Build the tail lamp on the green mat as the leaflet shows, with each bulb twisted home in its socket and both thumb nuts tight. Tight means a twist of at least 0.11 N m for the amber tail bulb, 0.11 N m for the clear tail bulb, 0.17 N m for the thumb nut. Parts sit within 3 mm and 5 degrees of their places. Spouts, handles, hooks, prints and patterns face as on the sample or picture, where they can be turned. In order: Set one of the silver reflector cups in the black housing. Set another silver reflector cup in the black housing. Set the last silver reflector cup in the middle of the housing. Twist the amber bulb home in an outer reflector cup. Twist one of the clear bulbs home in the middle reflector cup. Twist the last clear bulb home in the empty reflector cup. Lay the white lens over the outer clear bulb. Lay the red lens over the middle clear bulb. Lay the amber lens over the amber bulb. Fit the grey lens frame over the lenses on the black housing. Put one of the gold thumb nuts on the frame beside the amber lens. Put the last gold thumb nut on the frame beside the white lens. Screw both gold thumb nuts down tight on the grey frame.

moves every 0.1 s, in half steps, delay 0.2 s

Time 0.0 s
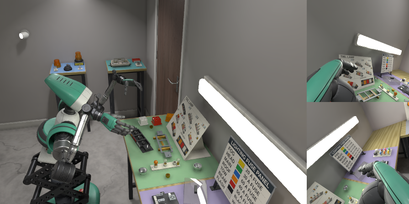C528 R468698557581540543545507411096t515488623i521606624m504606625r487607622l472604602e393735502 L465715695522544413408540498096t515512623i521394624m504394625r487393622l472396602e387776738

hold
R498494499 L498492499
R494478500501500498500e500484500 L496478499e494478500
R494462500e494466500 L494462500501500498500e486458498
R492448500e493452502 L492446500e482444497
R494442498e505454506 L494444498e488440497
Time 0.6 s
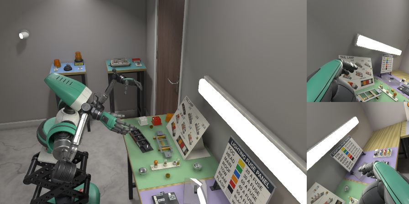C528 R468695557581540544545507411096t515488623i521606624m504606625r487607622l472604602e394734502 L465712695522544413408540498096t515512623i521394624m504394625r487393622l472396602e387775738

R498446499500500500500e505456506 L500448500e490442497
R504456501e497458503 L504456501e489450495
R502458501e495458503 L502460501e490452493
R500456500e495456503 L500456500e490450493
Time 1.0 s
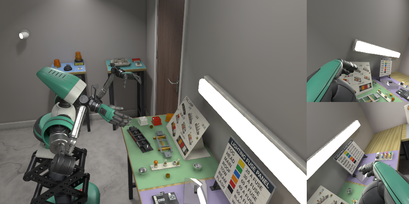C528 R466683557581539544545507411096t515488623i521606624m504606625r487607622l472604602e394724503 L463700695522544413409541498096t515512623i521394624m504394625r487393622l472396602e384762738

R500456500e491454502 L500458500e489450495
R502462501e491456502 L502462501e489454495
R504464501e493460502 L504466501e492456493
R506468502499500502500e493460502 L504468501e490458493
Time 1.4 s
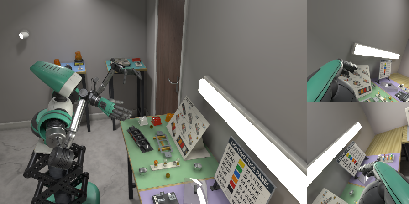C528 R467674557581539544545507411096t515488623i521606624m504606625r487607622l472604602e393715503 L464691695522544413409541498096t515512623i521394624m504394625r487393622l472396602e382751737

R504476501e482460497 L504478499499500502500e488464492
R504490501 Le492482493
R502500499 L502500501
hold
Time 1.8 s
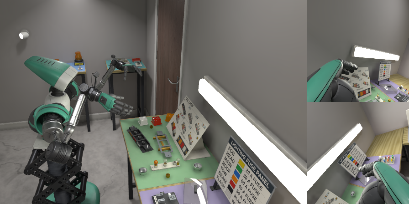C528 R468668557581540544545507411096t515488623i521606624m504606625r487607622l472604602e391706503 L465685695521544413408540498096t515512623i521394624m504394625r487393622l472396602e380742735

L502498501
hold
hold
B503497502
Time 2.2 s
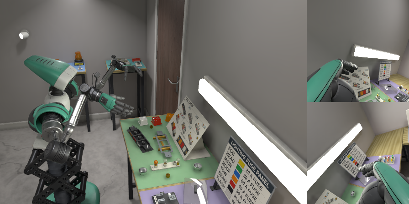C528 R468669557581540543545507411096t515488623i521606624m504606625r487607622l472604602e390705503 L465686695521544413408540498096t515512623i521394624m504394625r487393622l472396602e380742735

B510491506
B518484510
B525478514
B531473517
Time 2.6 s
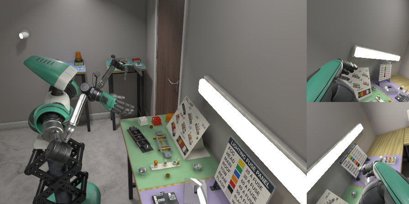C528 R472668557580540545546506411096t515488623i521606624m504606625r487607622l472604602e396705501 L467685695523544413409541496096t515512623i521394624m504394625r487393622l472396602e382742732

B536469520
B539467522
B540466523
B540466523
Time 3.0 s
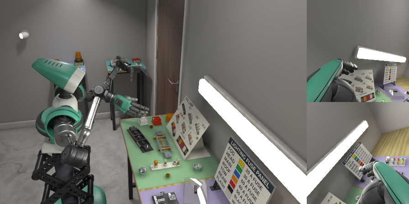C528 R490669554578540548550507414096t515488623i521606624m504606625r487607622l472604602e412705496 L478686691527544415409540492096t515512623i521394624m504394625r487393622l472396602e389742726

B538467522
B535470520
B530474517
B524479514
